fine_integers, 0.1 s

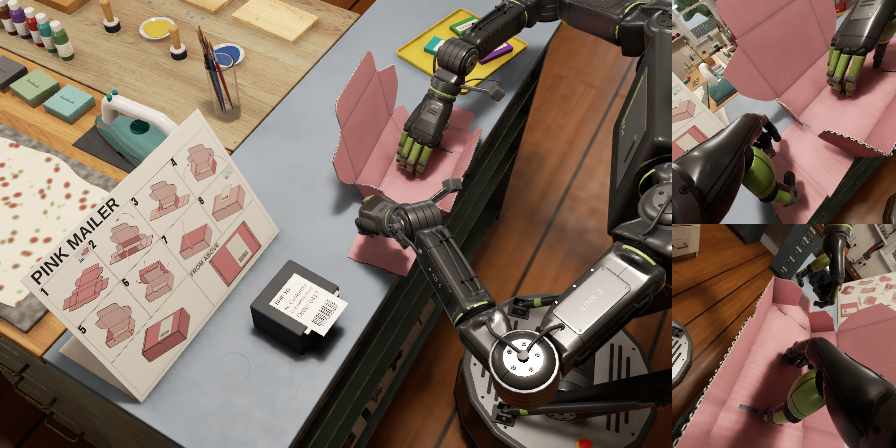R 444 -85 880, 5 -8 -100, 27 96 -6, 80, tips 15 -1 125, 21 94 125, 4 94 125, -12 95 122, -28 96 107. L 478 144 897, -6 -21 -98, -85 53 -6, 32, tips 16 -15 109, 15 -79 110, 6 -44 74, -9 -40 66, -21 -39 60. Base. Camera 341 941 1955, 18 -59 -79, -96 -28 -1
44408,-8505,87996,4179,30482,-1035,7988,1532,-69,12459,2114,9431,12547,400,9406,12513,-1225,9516,12166,-2779,9556,10680,47755,14437,89659,14387,-26087,2298,3165,1561,-1488,10876,1538,-7932,10993,612,-4375,7409,-950,-3988,6595,-2090,-3878,5982,0,0,0

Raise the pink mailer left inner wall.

44056,-8951,86444,4096,30594,-1919,7788,1547,-98,12455,2311,9007,12645,398,9389,12514,-1231,9531,12170,-2796,9544,10630,48036,15593,89564,12492,-27387,2284,2512,1561,-2088,10776,1638,-7232,10893,612,-4375,7209,-950,-4088,6395,-2090,-3978,5782,-15,3,1
